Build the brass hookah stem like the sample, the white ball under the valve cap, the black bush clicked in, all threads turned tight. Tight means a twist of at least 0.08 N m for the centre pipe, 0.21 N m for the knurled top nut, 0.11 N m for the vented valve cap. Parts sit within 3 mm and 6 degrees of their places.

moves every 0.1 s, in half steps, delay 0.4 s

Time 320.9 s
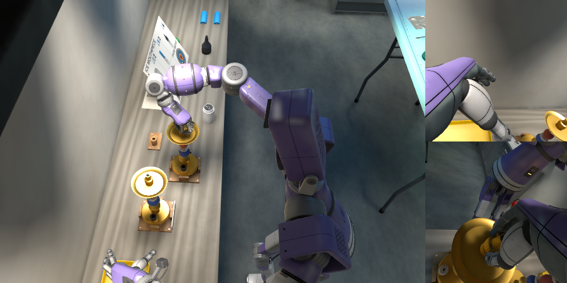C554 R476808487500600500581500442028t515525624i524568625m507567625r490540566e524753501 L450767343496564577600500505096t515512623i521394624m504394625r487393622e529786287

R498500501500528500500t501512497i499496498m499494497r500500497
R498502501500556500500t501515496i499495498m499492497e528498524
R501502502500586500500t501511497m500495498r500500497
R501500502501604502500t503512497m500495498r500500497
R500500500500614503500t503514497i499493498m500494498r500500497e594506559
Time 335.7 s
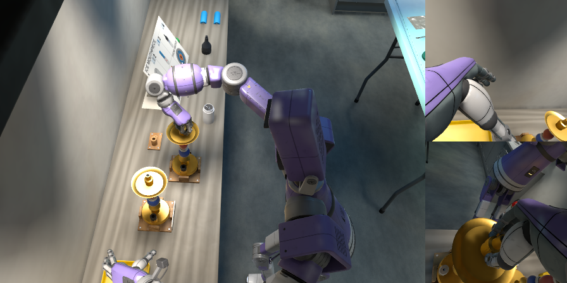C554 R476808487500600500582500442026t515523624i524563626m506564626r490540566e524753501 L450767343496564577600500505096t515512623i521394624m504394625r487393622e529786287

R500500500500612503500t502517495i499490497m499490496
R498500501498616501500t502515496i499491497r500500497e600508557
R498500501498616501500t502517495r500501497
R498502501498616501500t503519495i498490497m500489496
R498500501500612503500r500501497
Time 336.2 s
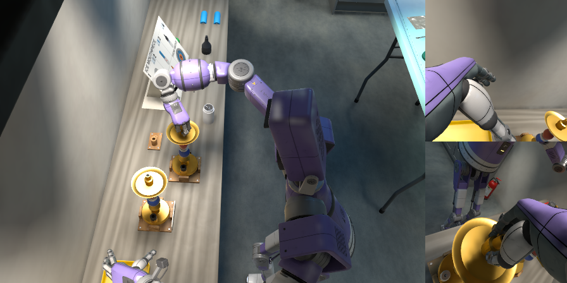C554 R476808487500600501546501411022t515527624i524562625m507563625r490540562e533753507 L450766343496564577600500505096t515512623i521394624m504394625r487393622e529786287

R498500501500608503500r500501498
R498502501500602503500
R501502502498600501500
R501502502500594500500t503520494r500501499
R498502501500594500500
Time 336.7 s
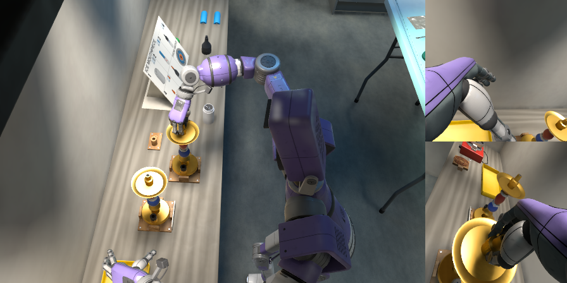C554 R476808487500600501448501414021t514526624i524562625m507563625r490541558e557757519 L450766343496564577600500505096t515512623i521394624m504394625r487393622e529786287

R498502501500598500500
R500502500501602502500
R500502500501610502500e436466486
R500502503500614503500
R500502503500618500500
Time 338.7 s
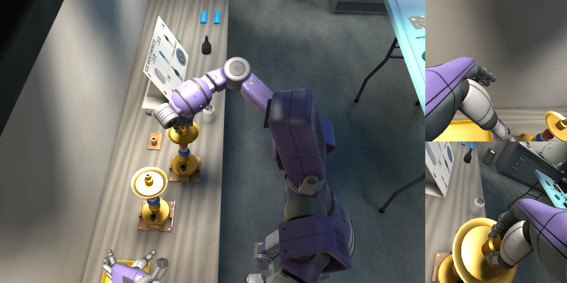C554 R476809487500600501552499585022t515526624i524562625m506563625r490543556e525745500 L450767343496564577600500505096t515512623i521394624m504394625r487393622e529786287

R500500500500496500500t499499500i500502500m500502500
R500500500500472500500t499498500i500502500m500502500
R500500500500444500500t500498500i500503500m500503500
R500500500500416500500t500494500i500507500m500508500r500499503e543494533
R500500500500394500500t500496500i500507500m500507500r500498506
R500500500500384500500t500499500r500497507e577502551
R500500500500382500500r500498506e591528559
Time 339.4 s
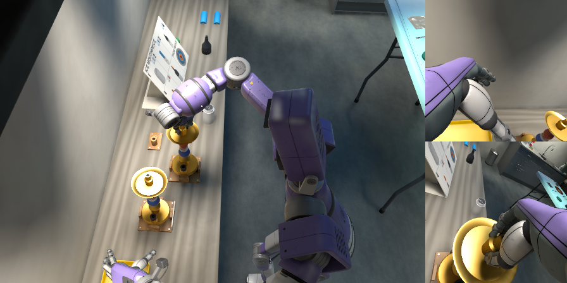C554 R476809487500600501546499589026t515524624i524564625m506565626r490543556e526745500 L450767343496564577600500505096t515512623i521394624m504394625r487393622e529786287

R499500498500382500500r500499505
R500502500499382498500r500500503
R500498500500382500500
R500498500500386500500
R498500501500390500500
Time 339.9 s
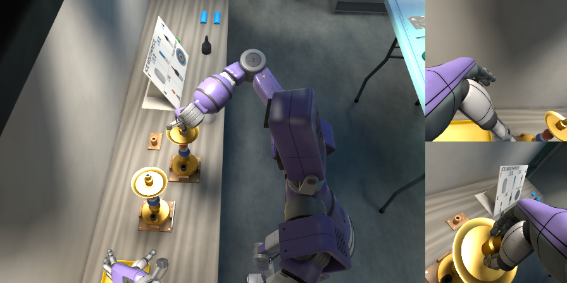C554 R475809487500600501460499592037t515520624i524572625m506573626r490540563e542746512 L450766343496564577600500505096t515512623i521394624m504394625r487393622e529786287

R498500501497398500500
R498500501497404500500
R498500501497406500500
R500500503500404500500
R498500501500404500500
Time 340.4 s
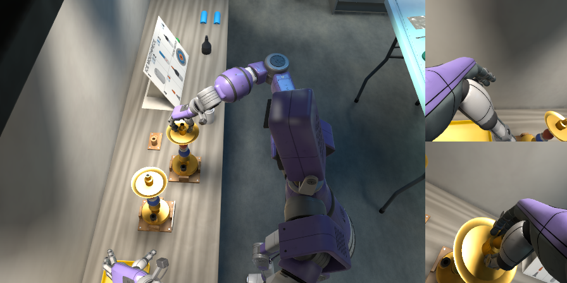C554 R476809487500600502401500513037t515521624i524572625m506573626r490540566e565759521 L450766343496564577600500505096t515512623i521394624m504394625r487393622e529786287

R500500500500398500500
R499500498499392498500
R500500497500386500500e404476470
R500498497500384500500
R502498499500382500500
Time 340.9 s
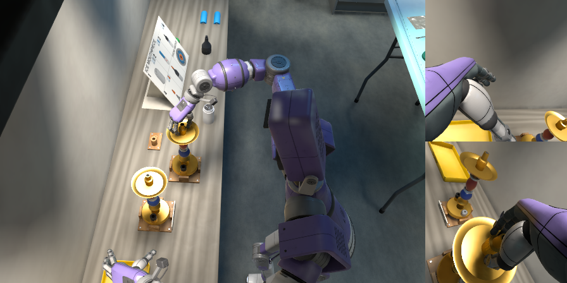C554 R476809487500600501424501435037t515521624i524572625m506573626r490540566e564759521 L450767343496564577600500505096t515512623i521394624m504394625r487393622e529786287

R502502499500382497500e395488442
R500502500502384499500
R500498500502398499500e427486445
R501500502503416498500
R501500502504448499500
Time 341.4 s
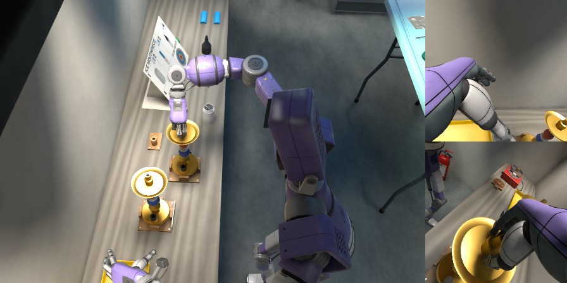C554 R476808487499600500514500401037t515521624i524572625m506573626r490540566e541755513 L450767343496564577600500505096t515512623i521394624m504394625r487393622e529786287

hold
hold
hold
R500500500500500500500t500502500i500498500m500498500
Rt500505500i500495500m500494500
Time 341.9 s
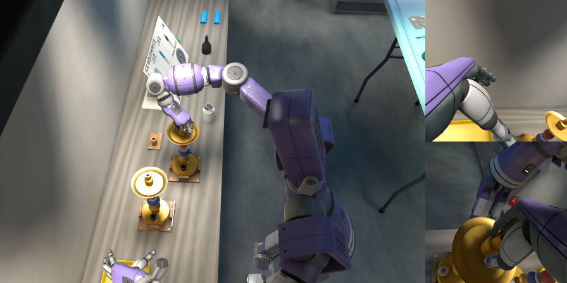C554 R476808487500600500580500440037t515521624i524572625m506573626r490540566e525753501 L450767343496564577600500505096t515512623i521394624m504394625r487393622e529786287

Rt500505500i500495500
Rt500505500i500495500m500494500
Rt500505500i500495500m500494500
Rt500499500i500495500m500494500
Ri500494500m500499500
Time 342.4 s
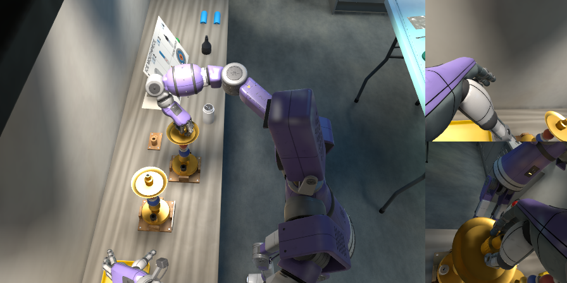C554 R476808487500600500582500442031t515524624i524569626m506569626r490540566e524753501 L450767343496564577600500505096t515512623i521394624m504394625r487393622e529786287

Rt500508498i499497499m500496498
Rt501522494i499493497m499492496r500501498
Rt503531489i498489495m499487494r500500497
Rt502524493i498490497m499490496
R500500500500504500500t502523493i498490497m500488495r500500497
R500500500500528500500i498489497r500500497
R500500500500556500500t502524492e531498524
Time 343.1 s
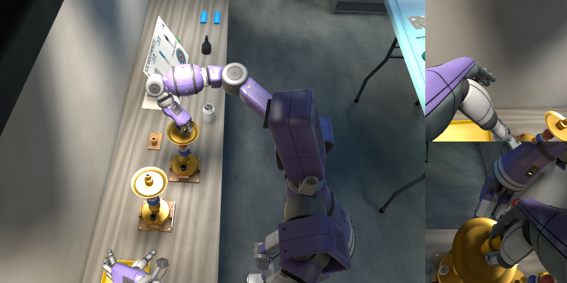C554 R476808487500600500581500442023t515526624i524563625m506564626r490540565e524753501 L450767343496564577600500505096t515512623i521394624m504394625r487393622e529786287

R500500500500586500500r500500497
R500500500500604500500t502525491m499487494
R500500500498614501500t503528490i498487496m499486494r500501497e591508559
R500500500500618503500t503531488i498485495m499484493
R500500500500618503500
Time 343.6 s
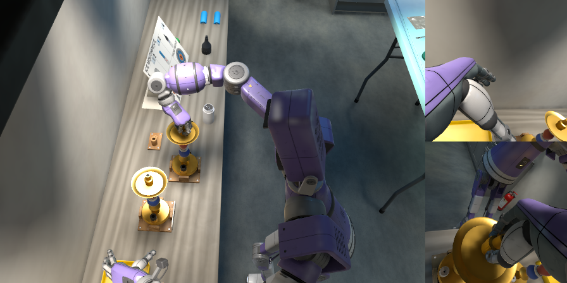C554 R476809487500600501569501427021t515528624i524563625m506564625r490540560e527753503 L450767343496564577600500505096t515512623i521394624m504394625r487393622e529786287

R498500501500616503500r500501499e602514537
R498500501498610501500
R498500501498606501500
R498502501498602501500r500501499
R500502500501596502500
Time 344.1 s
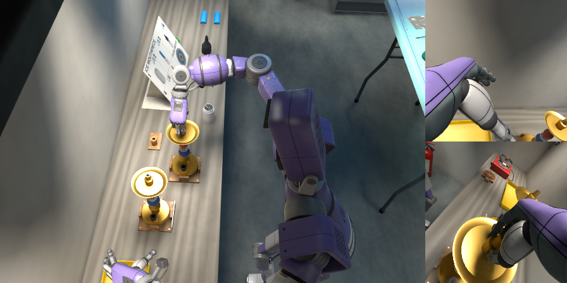C554 R476809487500600501478501403020t515528624i524563625m506564625r490541557e550755517 L450767343496564577600500505096t515512623i521394624m504394625r487393622e529786287

R498500501501596502500
R498500501500596500500
R498500501498600501500
R498500501500606503500
R498500501501612502500
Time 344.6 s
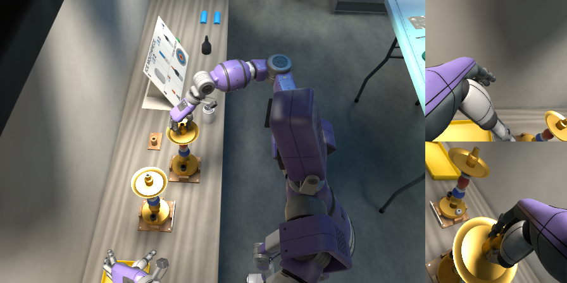C554 R476809487500600501409501459020t515528624i524563625m506564625r490543556e567760521 L450767343496564577600500505096t515512623i521394624m504394625r487393622e529786287

R498500501501616502500e404456470
R498500501500620500500
R500500503500618500500e398458453
R500500503500620500500e402460444
R501500502501622502500t509530488
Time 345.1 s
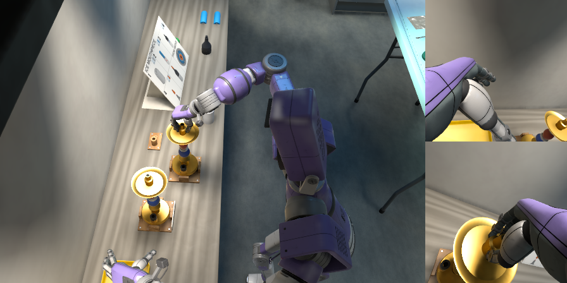C554 R476809487500600501411500545020t514528624i524562625m506564626r490543556e560757520 L450767343496564577600500505096t515512623i521394624m504394625r487393622e529786287

R503500500501620502500e422488444
R503500500500602500500t513530488m500483492e442490454
R503500500500582500500e457484460
R503500500500552500500e475484474
R503500500500524500500t515530488i496487494
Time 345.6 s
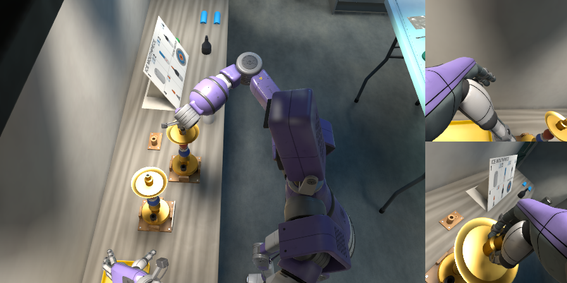C554 R475809487500600500494500600019t509529624i525561625m505564626r490543556e535747508 L450767343496564577600500505096t515512623i521394624m504394625r487393622e529786287

R501500502
hold
Rt514526491i496488496m500485494
Rt506511498i498495499m500494498
Rt500499500i500501500m499500500
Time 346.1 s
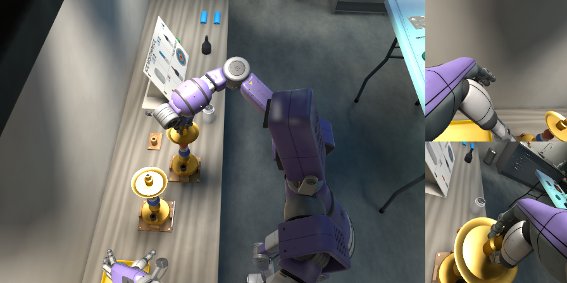C554 R476809487500600501552499585018t509529623i525561625m506564626r490543556e525744499 L450767343496564577600500505096t515512623i521394624m504394625r487393622e529786287

Rt500499500m500501500
R503500500500498500500t500499500i500502500m500502500
R500500500500470500500t500499500i500502500m500503500
R500500500500432500500t501497500i500504500m500505500r500500501
R498500501500398500500t504493500i499509500m500506500r500498505e555494541
R501500502500386500500t506494500i499507500r500499505
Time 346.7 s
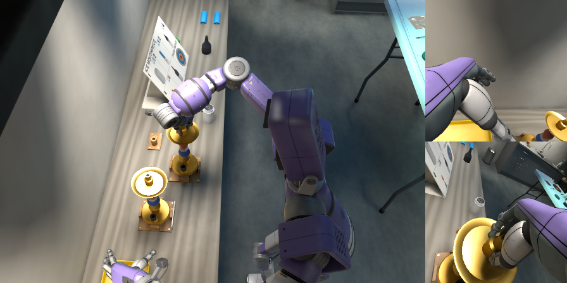C554 R476809487500600501552499585023t508526624i526563625m506565626r490543556e525744499 L450767343496564577600500505096t515512623i521394624m504394625r487393622e529786287

R500498500500386500500t505497500m501502499r500499505
R499500498499398498500t503500500i499501500r500499506
R499498498500432500500t501501500
R500500500500470500500r500499504
R500500500500494500500
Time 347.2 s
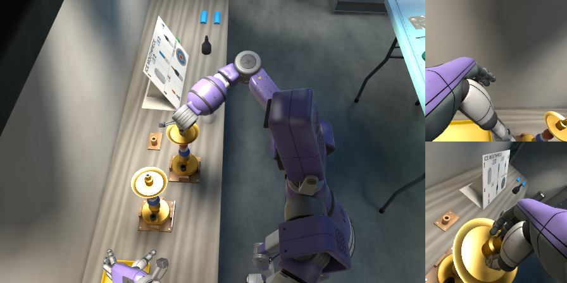C554 R476809487500600501482499598037t513520624i525572625m506572626r490541560e535744507 L450766343496564577600500505096t515512623i521394624m504394625r487393622e529786287

hold
Rt500501500i500499500m500499500
Rt500504500i500496500m500495500
R500500500500500500500
Rt500504500i500496500m500495500
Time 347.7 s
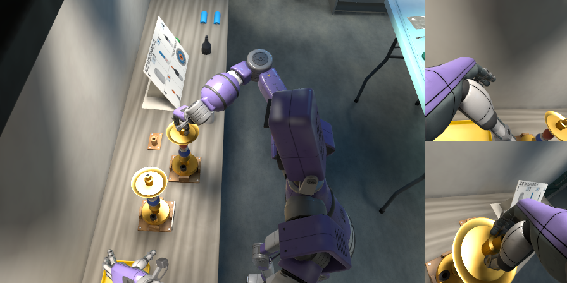C554 R475809487500600501445499583037t515521624i524572625m507572625r490540566e547748514 L450767343496564577600500505096t515512623i521394624m504394625r487393622e529786287

Rt500503500i500496500m500495500
Rt500503500i500496500m500495500
Rt500499500i500496500m500495500
Ri500496500m500501500
Ri500496500m500501500
Ri500495500
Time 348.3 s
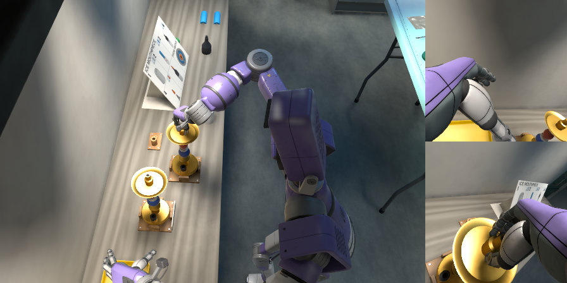C554 R475809487500600501445499583027t515525624i524567625m507566625r490540566e547748514 L450767343496564577600500505096t515512623i521394624m504394625r487393622e529786287

Rt501508499i499497499m500495499r500500499
Rt501514497i498495498m499492497r500500497
Rt501516496i498494497m499491497
Rt502518495i498492497m499491496r500500497
R500500500500502500500t502520494i499490497m500489496r500500497
R501500502500520500500
R501500502500544500500t502522493i498489496m500488495r500500497
